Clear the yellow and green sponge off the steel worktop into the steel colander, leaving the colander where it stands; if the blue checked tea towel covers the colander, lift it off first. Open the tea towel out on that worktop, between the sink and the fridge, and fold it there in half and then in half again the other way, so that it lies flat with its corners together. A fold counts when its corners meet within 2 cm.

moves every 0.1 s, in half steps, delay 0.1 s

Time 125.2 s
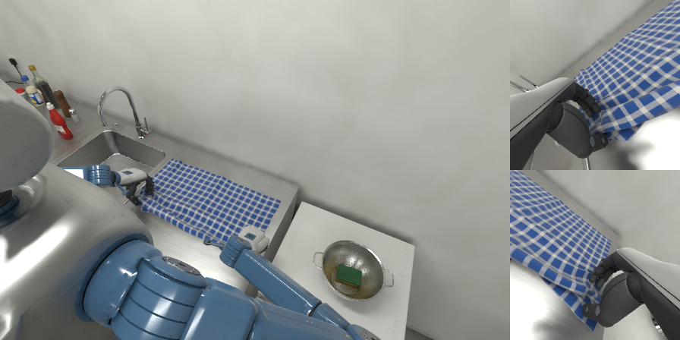C546 R499770390500600501545499589052t521530677i534605677m509602678r486557593l469556580e562685282 L375768463501600501455501411055t521472676i533394677m509396678r486443593l469444581e261674396

R498498492l501500502 L498498492t500502500i501504501l501500502
R498500492l501500502 L498498494t501492500i501499501m500502500r500500499l501501502
R498500492l500500502 L498498494t501482498i500501500m500506499r500500496l501500499
R498498492l500499502 L498498492t502473495i499505499m500510497l501500496
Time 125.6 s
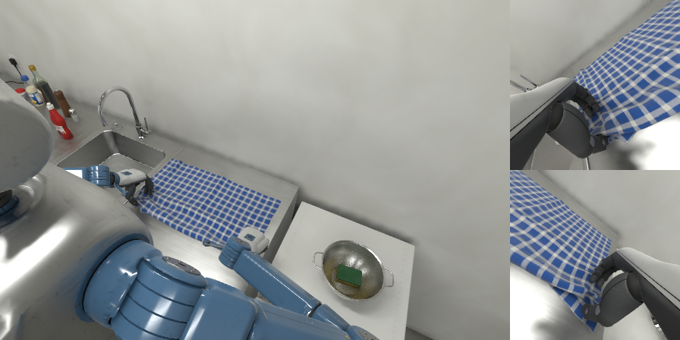C546 R498770389500600501545499589052t521530677i533603678m509603678r486557594l469556583e562685282 L375768462501600501455501411053t522470676i534393678m509397678r486443593l470444584e261673395

R498498492 L498498492t501478495i499509499m500509497r500500496
R496500494l501499501 L498498494t499513502i500502500m500495501r500500503l500500502
R498500494 L498498494i501498501r500500503l500500503
R498498494 L498498492
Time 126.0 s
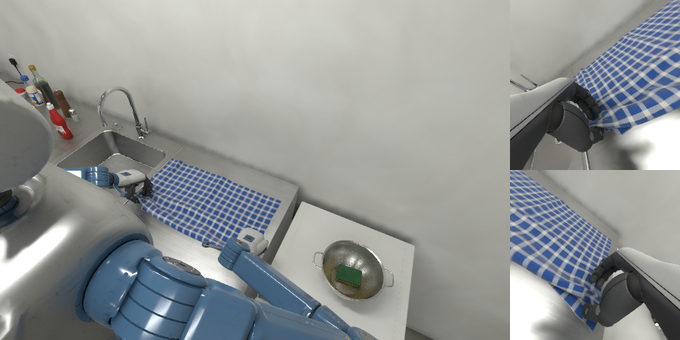C546 R498770388500600501545499589052t521530677i533603678m509603678r486557594l469555585e562685281 L374768461501600501455501411035t522457674i533399677m509402676r486443591l470444582e260673395

R498498492 L498496492r500500502l500501502
L498496494
R500486494 L500488496
R500470496 L500474496
